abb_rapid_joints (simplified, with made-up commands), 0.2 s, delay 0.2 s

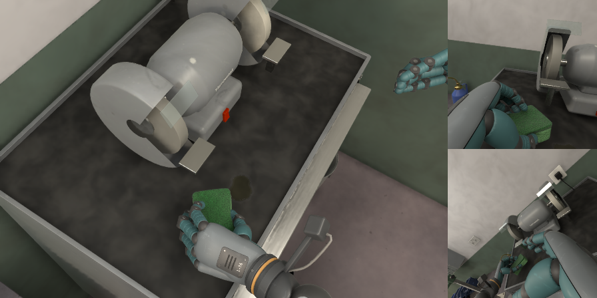R joints 42 35 2 116 -84 77 -107, 409 -81 246, -22 97 -13, 97 20 -11, 96, tips 15 -12 123, 21 106 124, 4 106 125, -13 107 122, -28 104 102. L joints 25 64 -30 133 10 -73 116, 501 240 62, 68 -33 -65, -62 -74 -26, 42, tips 16 -15 125, 21 -69 125, 4 -73 125, -13 -68 122, -28 -68 109. Torso joints 785. Camera 304 412 700, 38 -34 -86, -57 -82 7
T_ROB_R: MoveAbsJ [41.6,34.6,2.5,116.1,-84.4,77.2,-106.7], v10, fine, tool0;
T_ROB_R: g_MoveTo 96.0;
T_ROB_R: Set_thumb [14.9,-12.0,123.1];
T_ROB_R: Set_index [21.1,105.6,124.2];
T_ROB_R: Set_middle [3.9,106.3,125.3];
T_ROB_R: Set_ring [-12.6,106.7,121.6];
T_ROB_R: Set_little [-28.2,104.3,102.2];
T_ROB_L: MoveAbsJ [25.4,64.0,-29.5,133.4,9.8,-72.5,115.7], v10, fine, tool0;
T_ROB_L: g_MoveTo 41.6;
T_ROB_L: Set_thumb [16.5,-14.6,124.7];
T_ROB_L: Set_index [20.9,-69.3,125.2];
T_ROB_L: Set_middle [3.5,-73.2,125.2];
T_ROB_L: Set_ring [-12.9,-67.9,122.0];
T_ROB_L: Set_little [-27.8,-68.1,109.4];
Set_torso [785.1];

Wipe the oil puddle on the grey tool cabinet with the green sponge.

T_ROB_L: MoveAbsJ [26.0,58.8,-32.6,131.2,5.1,-73.4,114.7], v150, fine, tool0;
T_ROB_L: g_MoveTo 26.2;
T_ROB_L: Set_thumb [15.5,-21.1,124.6];
T_ROB_L: Set_index [20.9,-69.4,125.2];
T_ROB_L: Set_middle [3.7,-70.6,124.6];
T_ROB_L: Set_ring [-12.6,-65.1,121.3];
T_ROB_L: Set_little [-27.3,-67.2,109.4];
